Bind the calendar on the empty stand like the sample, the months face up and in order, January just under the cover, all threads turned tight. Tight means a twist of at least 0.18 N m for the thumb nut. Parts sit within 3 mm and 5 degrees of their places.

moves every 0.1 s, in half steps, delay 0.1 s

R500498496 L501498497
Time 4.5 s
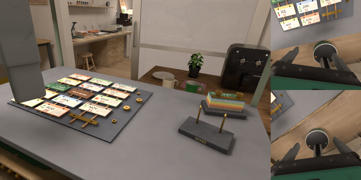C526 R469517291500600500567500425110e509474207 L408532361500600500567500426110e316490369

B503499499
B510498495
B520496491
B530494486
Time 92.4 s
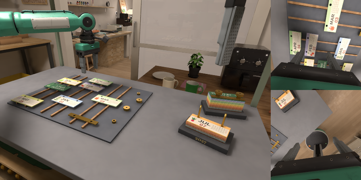C526 R539517295500600500551500414110e562474206 L444568442500600499454499411072e363516396

L404540562503496501500
L409546558
Re500502504 L421546551500498500500e486514492
L435542543500496500500
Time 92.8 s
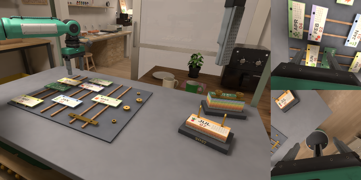C526 R539517295500600500551500414110e562474206 L423577456500600500456500410072e355519392

L455528530
L471518513
L486506504
hold
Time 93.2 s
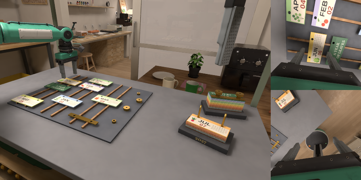C526 R539517296500600500551500414110e562474206 L412584463500600499458499409072e353521391

hold
hold
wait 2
L502496496
hold
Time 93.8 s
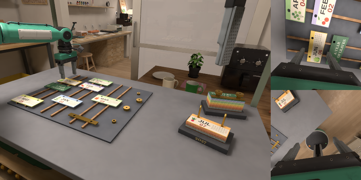C526 R539517295500600500551500414110e562474206 L411585464500600500458500409072e353521391

hold
hold
L498506497
L498518497
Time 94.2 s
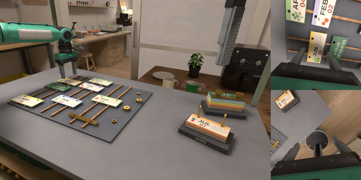C526 R539517295500600500551500414110e562474206 L412584464500600500458500409072e353521391

L498530497
L498534497500498500500
L499526498
L499514498
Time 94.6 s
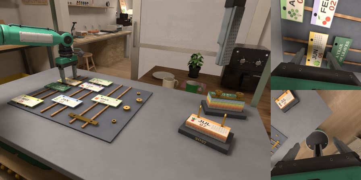C526 R539517295500600500551500414110e562474206 L411591464500600499458499409072e354520391

hold
L500498496
L500498496502500499474
hold
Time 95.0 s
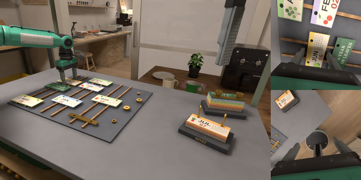C526 R539517295500600500551500414110e562474206 L411593464500600499458500409072e354520391

L499496498
hold
hold
hold
L501482497
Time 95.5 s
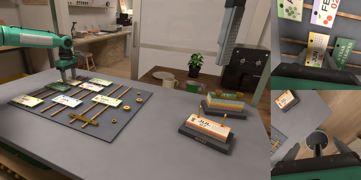C526 R539517295500600500551500414110e562474206 L411593464500600500458500409057e354520391

L502466496
L515446486500502500500
L534430472
L561426455501502502500
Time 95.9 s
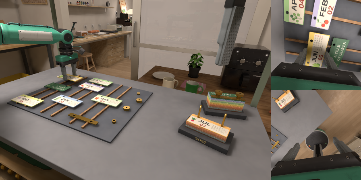C526 R539517295500600500551500414110e562474206 L414585462501600500458500409057e353520391

L584430441499504503500
L596440434498504501500
L599450432499504498500
L600462429499504498500
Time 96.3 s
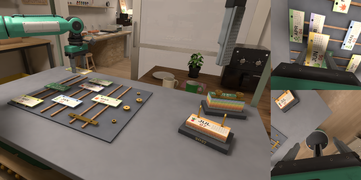C526 R539517295500600500551500414110e562474206 L430572452500600500456500410057e357518393

L603472427500506500500
L605484426500506500500e563470527
L606492425500506500500e570464525
L606496425499506498500
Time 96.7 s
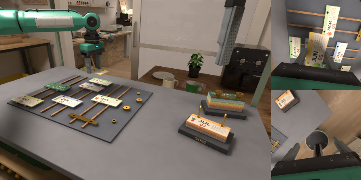C526 R539517295500600500551500414110e562474206 L456566434500600500452500412057e368514399

L605496426499504498500
L605498426499504498500
L606498428500506500500
L607496427500506500500e603470511
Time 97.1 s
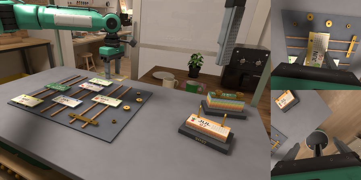C526 R539517295500600500551500414110e562474206 L480566419500600500449500414057e385507404

L606496425500506500500e609470505
L605496426e608476499
L605498426499504498500e609484494
L606496428499506498500e612488487
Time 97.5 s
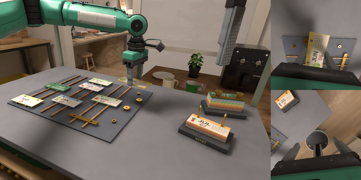C526 R539517295500600500551500414110e562474206 L504566403499600500446500416057e408501405

L605496426500506500500e617490480
L606498425502504499500e619494471
L606498425501504497500e614496465
L607496427501506497500e612498457
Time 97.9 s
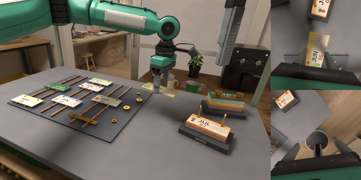C526 R539517295500600500551500414110e562474206 L525566389499600500443499418057e433499401

L606496428500506500500e616502447
L601498428500504500500e610506442
L598498430501504497500e602506437
L582504442501504497500
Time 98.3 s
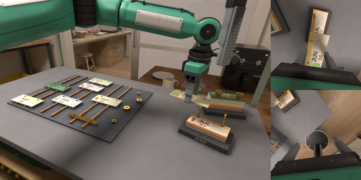C526 R539517295500600500551500414110e562474206 L552566372499600500439499420057e458498391

L561510458
L535518476500502500500
L513522490
L502514499
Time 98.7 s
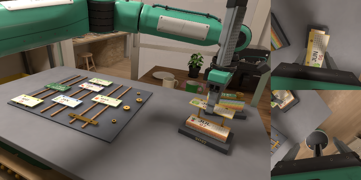C526 R539517295500600500551500414110e561474206 L564570364499600500438499422057e472501381

hold
hold
hold
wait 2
L494500501
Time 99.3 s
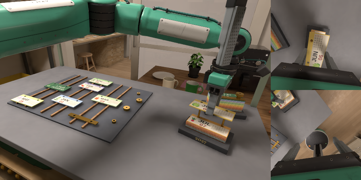C526 R539517295500600500551500414110e561474206 L564571364500600500438500422057e473503381

hold
hold
hold
hold
L501500497
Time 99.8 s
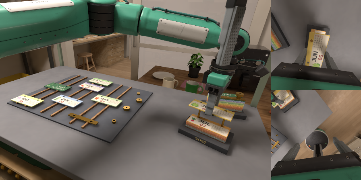C526 R539517295500600500551500414110e562474206 L564571364499600500438500422057e472503381

L502504496
L502506496
L501508497
L499508498
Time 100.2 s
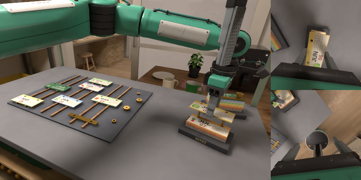C526 R539517295500600500551500414110e562474206 L565573364499600500438500422057e473503380

L497508499
L497508499
L497508499
L499504498
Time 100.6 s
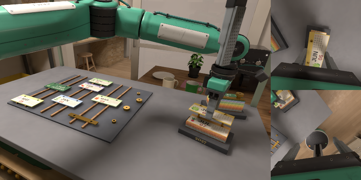C526 R539517295500600500551500414110e562474206 L565575364499600500438500422057e473505381

L499502498
hold
L496500498
hold
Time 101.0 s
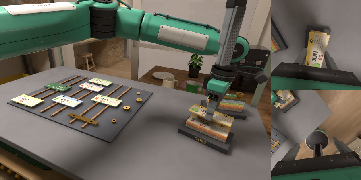C526 R539517295500600500551500414110e562474206 L565576364499600500438500422057e474505380

L497498499
L499500498
L499510498
L497522499e509512495
L497534499e509518495
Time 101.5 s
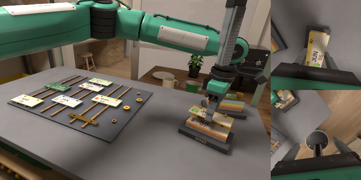C526 R539517295500600500551500414110e562474206 L565577364499600500438500422057e474506380

L497538499e507522496
L498526501
L498510501501500497515
L499502498
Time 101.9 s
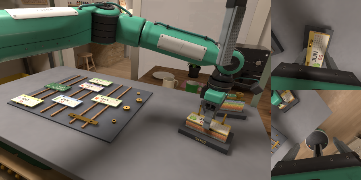C526 R539517295500600500551500414110e562474206 L565584364499600500438499422057e474509380

L497500499500500500500
hold
L499498498
hold
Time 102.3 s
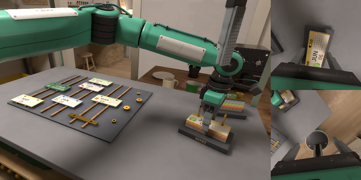C526 R539517295500600500551500414110e562474206 L565585364500600500437500422072e474510381

hold
hold
L497484499
L497468499
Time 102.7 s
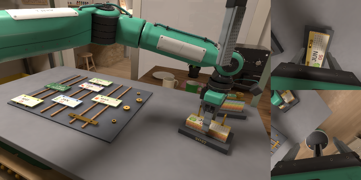C526 R539517295500600500551500414110e562474206 L565585364500600500437500422072e474510380

L493442500
L482424502e487460506
L458426507500498500500
L430444515500496500500
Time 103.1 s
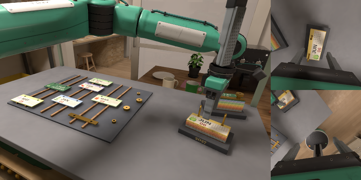C526 R539517295500600500551500414110e562474206 L562572364500600500438500422072e472503382

L404468524500496500500
L385488531500494500500
L376498532e395490555
L377500529498496501500
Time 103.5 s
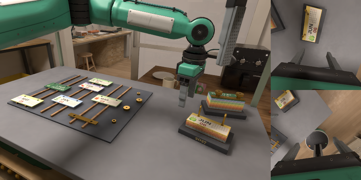C526 R539517295500600500551500414110e562474206 L540566370501600500441501420072e454498393

L377500529499494503500
L377500529501494502500
L377500529500494500500e383508528
L377500529498494501500e381510520
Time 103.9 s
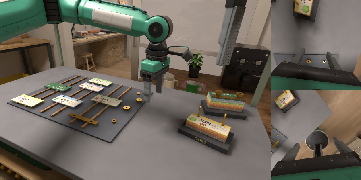C526 R539517295500600500551500414110e562474206 L514566376501600500444501417072e428498403

L377500529499494503500
L377500529501494502500
L377500529
L377498529499496503500
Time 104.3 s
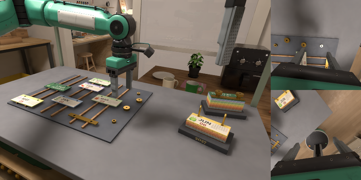C526 R539517295500600500551500414110e562474206 L487566383501600500447501415072e400502405

L377500529499494503500
L377500529501494502500
L377498529501494502500
L379498528500494500500
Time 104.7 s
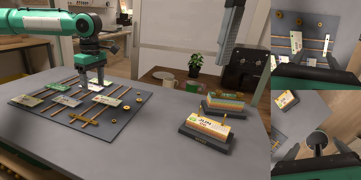C526 R539517295500600500551500414110e562474206 L460566389501600500451500413072e370512400

L379500528500496500500
L377502529501494502500e397566425
L377506529499492503500e411566421
L380512530499492503500e411548414
